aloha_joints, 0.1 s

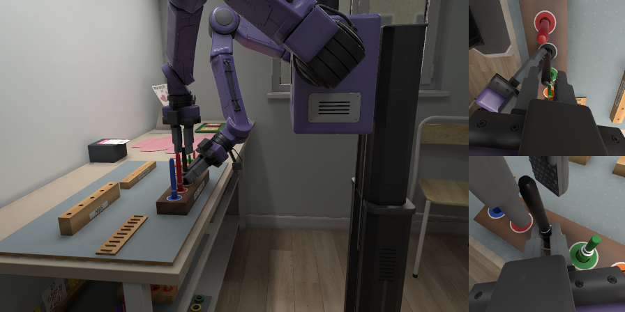R joints 117 -2 26 128 -25 68 -47, 420 0 868, 64 51 -57, 62 -79 0, 14. L joints 132 1 43 104 -29 -55 152, 428 4 950, -1 0 -100, 96 -28 -1, 24. Torso joints 776. Base. Camera 158 915 1183, 13 -96 -26, -99 -13 -3
[2.310, 0.012, 0.742, 1.808, -0.501, -0.958, 2.661, 0.26, 2.040, -0.041, 0.453, 2.235, -0.436, 1.186, -0.814, 0.15, 0.776, 0.000, 0.000, 0.000]

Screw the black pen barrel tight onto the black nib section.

[2.299, 0.005, 0.736, 1.806, -0.513, -0.944, 2.662, 0.26, 2.037, -0.042, 0.452, 2.233, -0.437, 1.187, -0.814, 0.00, 0.777, 0.000, 0.000, 0.000]
